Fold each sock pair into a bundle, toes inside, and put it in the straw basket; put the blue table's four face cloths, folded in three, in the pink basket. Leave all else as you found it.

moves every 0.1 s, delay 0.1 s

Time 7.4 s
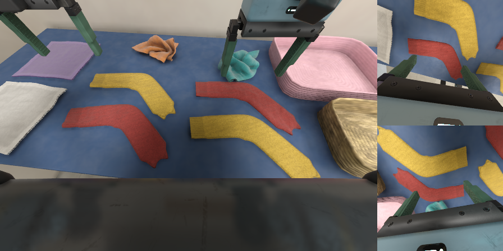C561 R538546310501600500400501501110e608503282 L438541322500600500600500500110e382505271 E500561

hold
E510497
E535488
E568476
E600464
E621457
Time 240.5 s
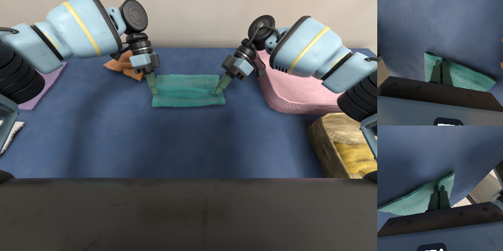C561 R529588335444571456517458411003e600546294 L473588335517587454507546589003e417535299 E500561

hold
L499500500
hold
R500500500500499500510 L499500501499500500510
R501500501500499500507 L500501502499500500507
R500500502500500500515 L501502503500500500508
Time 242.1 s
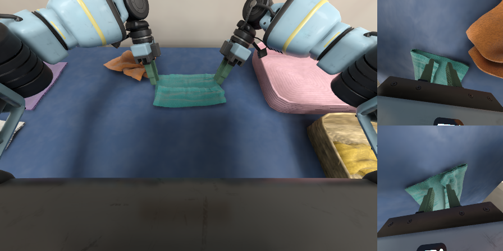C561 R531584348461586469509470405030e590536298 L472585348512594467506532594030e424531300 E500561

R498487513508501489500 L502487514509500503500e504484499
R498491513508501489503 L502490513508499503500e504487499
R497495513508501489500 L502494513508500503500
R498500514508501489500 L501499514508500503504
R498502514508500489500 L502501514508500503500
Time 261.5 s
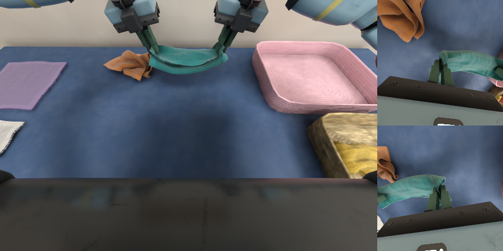C561 R528557351479597514598521501007e596525295 L477557350521597514598479498007e407514292 E500561

hold
B500499500
B500497500
B500494500
B500491500
B500489500
B500486500
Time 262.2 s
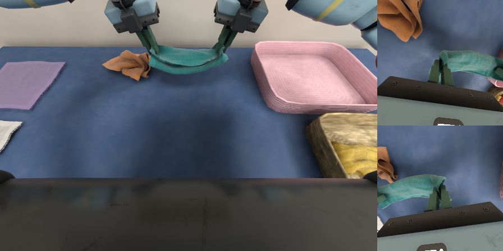C561 R529557351479597514598521501007e597525295 L477557350521597514598479498007e407514292 E500561

B500483500
B500480500
B500478500
B500476500
B500474500
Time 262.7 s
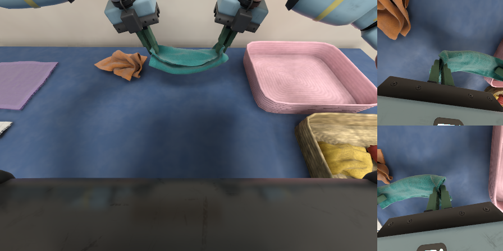C561 R529557351479597514598521501007e597525295 L477557350521597514598479498007e407514292 E500561

B500472500
B500469500
B501467500
B501466500
B500465499
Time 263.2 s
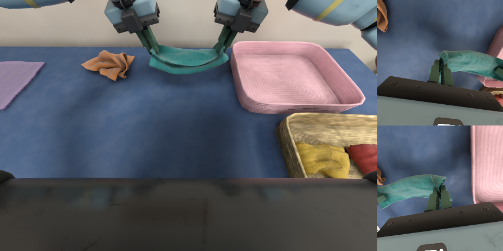C561 R529557351479597514598521501007e597525295 L477557350521597514598479498007e407514292 E500561

B500464499
B500462500
B500461500
B500461500
B500461500
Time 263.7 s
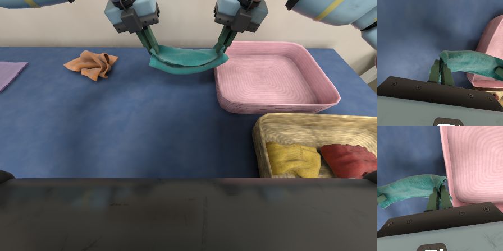C561 R529557351479597514598521501007e597525295 L477557350521597514598479498007e407514292 E500561

B500460500
B500460500
B501460500
B501460500
B500461500
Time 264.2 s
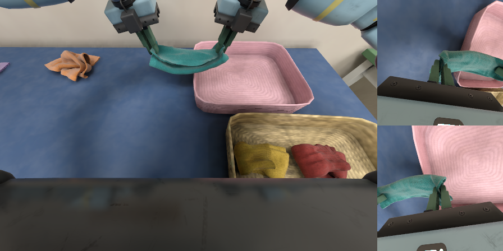C561 R528557351479597514598521501007e596526295 L477557350521597514598479498007e407514292 E500561

B500462500
B500463499
B500464499
B500465500
L500500500 B500467500
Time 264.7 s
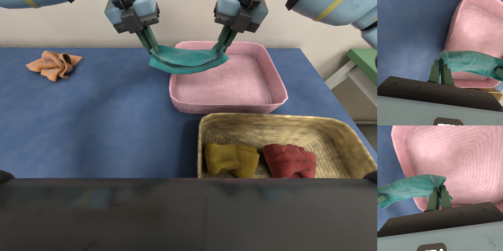C561 R528557351479597514598521501007e596525295 L477557350521597514598479499007e407514292 E500561

B500468500
B501470500
B501472500
B500475500
B500477500
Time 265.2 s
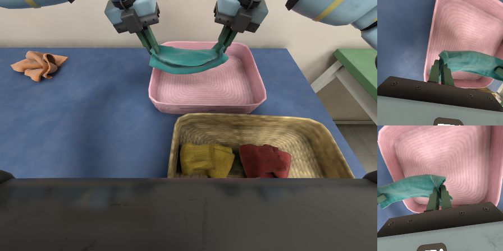C561 R528557351479597514598521501007e596525295 L477557350521597514598479499007e407514292 E500561

B500479500
B500482500
B500484500
B500487500
B500490500
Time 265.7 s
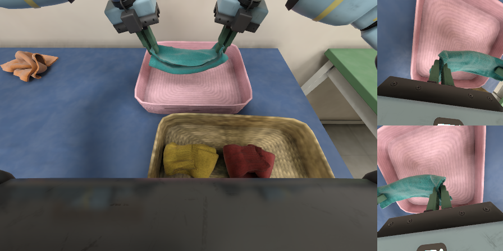C561 R528557351479597514598521501007e596525295 L477557350521597514598479499007e407514292 E500561

B500493500
B500495500
hold
hold
hold
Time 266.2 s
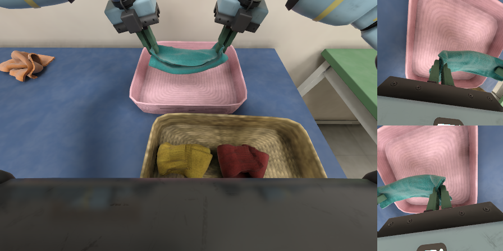C561 R528557351479597514598521501007e596525295 L477557350521597514598479499007e407514292 E500561

R499501518502500500500 L499501518502500500500
R500501535504500501500 L500501535504499499500
R500503541504500501500 L501504541504499499500
R500505538504500500500 L500504538505499499500
R500505534505500500500 L500505533505499499500
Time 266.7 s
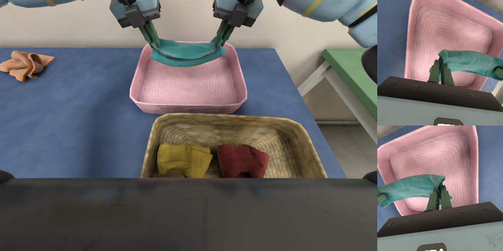C561 R528558362478596517598522502007e590525297 L477558362521596518598479498007e413516295 E500561

R500506530505500501500 L499505529505499499500e517504507
R500507525505500501500 L500507524504500499500e514504505
R500509520504501501500 L500509520504500499500e510506504
R500514516503501501500 L500514516503499499500e507507502
R500517515503500501500 L500518513503499499500e505509504
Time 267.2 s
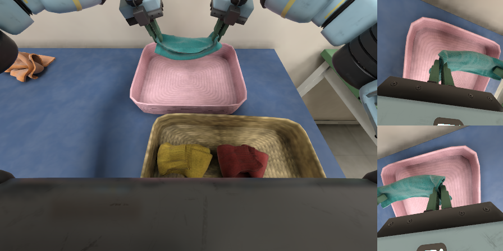C561 R528562377477594525597522503007e581527300 L477562376523594525597477497007e421520299 E500561

R500522513502500502500 L500521512502500499500
R499523511502500502500 L500523510502500498500
R500524508 L500523507
R500522504502500501500 L500522504502500499500
R500519502 L500519502
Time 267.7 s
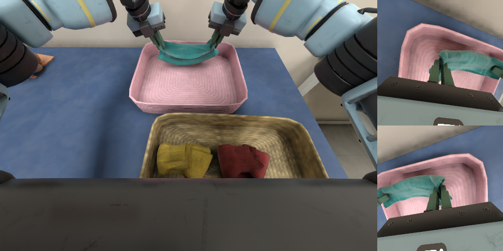C561 R528572383475593528597524504007e578532301 L477572382525593528597475497007e424525300 E500561

R501517501 L500517501
R500516500 L500516501
R500515500 L500515500
R500514499 L500514500
R500513500500499501500 L499514500
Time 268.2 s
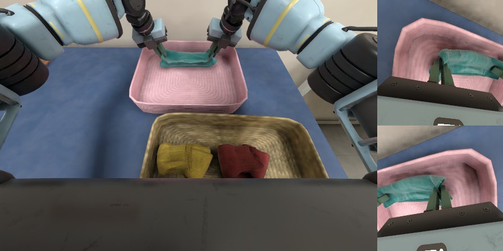C561 R528582384475592529597525504007e579538300 L477582383525592529597475497007e423530300 E500561

R500512500 L499512500
R499511500 L500510500
R499507500 L500507500
hold
hold
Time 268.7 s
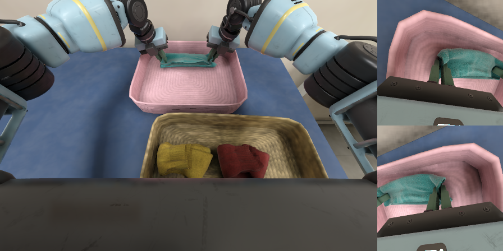C561 R528587384474592529596526505007e580540301 L477587383525592530597474497007e422534300 E500561

R501504500499500499504 L499502500499500500504
R502502500499500499515 L498501500499500500515
R503501500 L497500500
R504497500500500500510 L496498500500500500511
R505496500 L495497500
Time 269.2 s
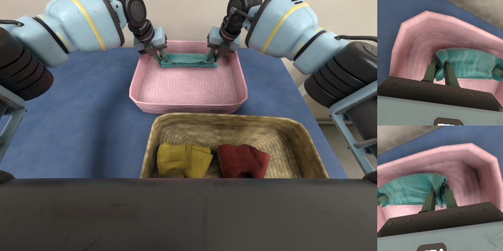C561 R530587384475592528597525505029e580540300 L476587382526592529597474497029e422534300 E500561

R505496500500500500503 L495497500
R507497500 L493497500e496495499
R509497500 L492497500500500500503
R510497500 L491497500
R509497500 L491497499
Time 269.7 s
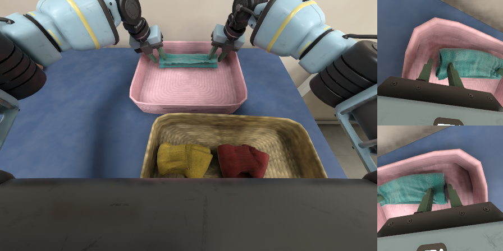C561 R533586384475592529597525505035e582540300 L472586383525592529597474497035e420532300 E500561

R506493500 L493493499
R503489499500500500503 L496489499
R501482497 L498482499
R501477496 L499476498500500500503
R501473496 L500472497499500501500
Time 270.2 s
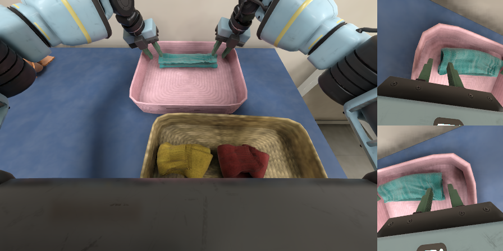C561 R536579383475592529597525505038e585537299 L469579382525592529597474497035e417530299 E500561

R501473494499500499500 L499473495
R502474488496500497500 L500474490497500503500
R501476482494500494500 L499475483494500505500
R500476475494500493500 L501475475493500507500e501478496
R500476469493500493503 L500475469493500507500e496475494
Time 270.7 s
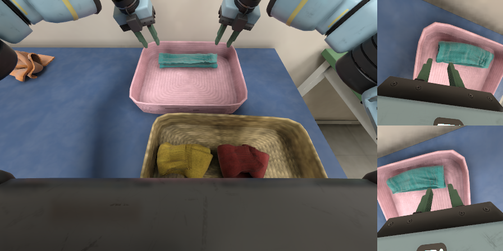C561 R536565376480595523598519503038e586529299 L469565376520595523598480498038e417523298 E500561

R501474464493500494500 L500475463493500507500
R500476463494500494500 L501477462493500506500
R499485476496500496500 L501485476
L500495492498500501500
hold
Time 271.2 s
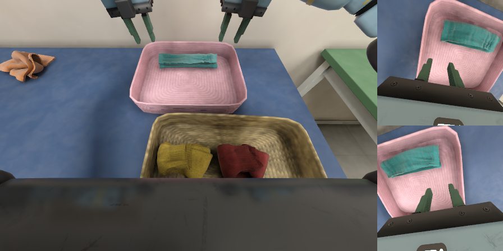C561 R536555361490598514599510502041e590522297 L469555361511598515599489500038e414512295 E500561

R500500501
hold
hold
hold
R499499500 L501500500
R499499500
